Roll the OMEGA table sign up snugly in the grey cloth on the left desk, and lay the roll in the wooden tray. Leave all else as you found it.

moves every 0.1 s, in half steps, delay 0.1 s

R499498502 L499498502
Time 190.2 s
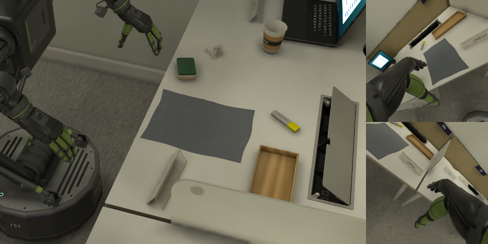C544 R427769494500600500598500480096t515488623i521606624m504606625r487607622l472604602e348771498 L477758593500600500402500521096t515512623i521394624m504394625r487393622l472396602e463724674

R499492502 L499494502
R500480503e500484500 L500480503e500482497
R500464503e499468502 L500464503e501466498
R500452503e500456500 L500452503e500454497
R499446502e501452498 L499448504e497452497
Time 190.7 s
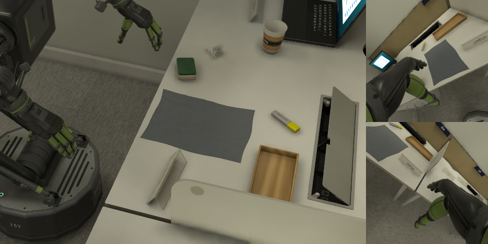C544 R427764494500600501598500480096t515488623i521606624m504606625r487607622l472604602e348767498 L477753593500600500402500521096t515512623i521394624m504394625r487393622l472396602e463721673

R499448502e501454498 L499450502e497454497
R499454502e500458500 L499454502e498458496
R500460503e500462500 L499460502e500462497
R499462504e499466502 L499462502e500464497
R499464504e499468502 L499466502e501464498
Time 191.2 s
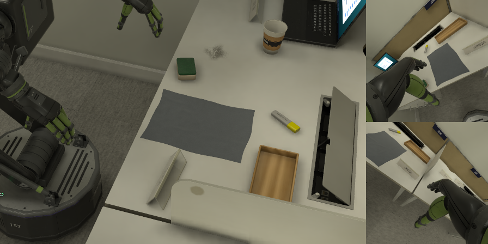C544 R427751494500600501598501480096t515488623i521606624m504606625r487607622l472604602e349755498 L477740593500600501402500521096t515512623i521394624m504394625r487393622l472396602e463708673

R499472502e496472505 L497474503e503466500
R499486502 L499488504
hold
hold
hold
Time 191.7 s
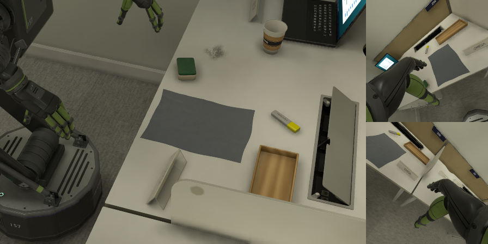C544 R427747494500600501598501480096t515488623i521606624m504606625r487607622l472604602e348749498 L477737593500600501402499521096t515512623i521394624m504394625r487393622l472396602e463702674

hold
B501499500
B506496499
B514490498
B524484496
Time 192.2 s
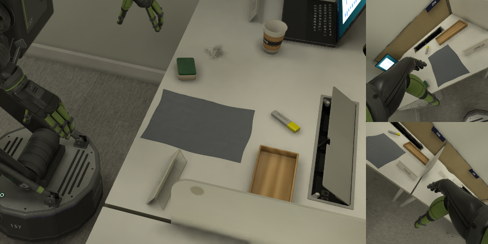C544 R427747493500600500598500480096t515488623i521606624m504606625r487607622l472604602e349749497 L477736592500600500402500521096t515512623i521394624m504394625r487393622l472396602e464702673

B534478495
B542472494
B547468494
B550465493
B552464492
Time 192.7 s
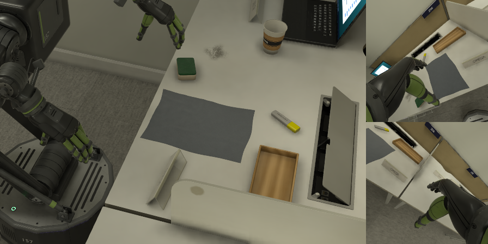C544 R443747472500600501597501477096t515488623i521606624m504606625r487607622l472604602e362749481 L495736570500600501403500523096t515512623i521394624m504394625r487393622l472396602e481702654

B553464492
B552465492
B548467493
B543471494
B536476495
